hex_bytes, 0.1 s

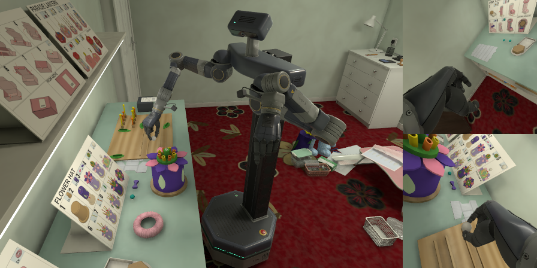R -261 775 1226, 0 100 0, -66 0 -75, 11, tips 15 30 124, 15 66 126, 6 44 66, -10 41 59, -21 41 54. L 186 511 697, 0 100 0, 31 0 95, 26, tips 15 -18 125, 15 -75 126, 6 -44 74, -10 -40 66, -22 -39 60. Base. Camera 1730, 0 53 85, 100 0 0

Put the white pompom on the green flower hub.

93488B748804805812FFF800800800800800800800800800800800800800800800800800800800800800B96800800800800800800800800800800800800800800800800800800
